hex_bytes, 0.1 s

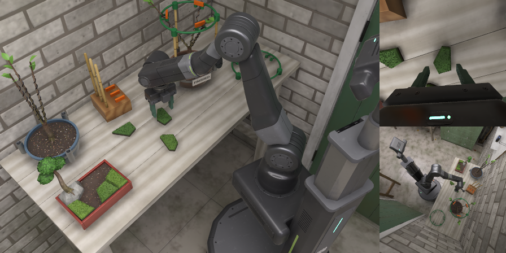R -127 1007 971, 0 100 -1, 82 0 57, 66. Base. Camera 1062, -2 75 66, 100 2 0

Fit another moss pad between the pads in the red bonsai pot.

7FF7FE80A80080080065D800800800
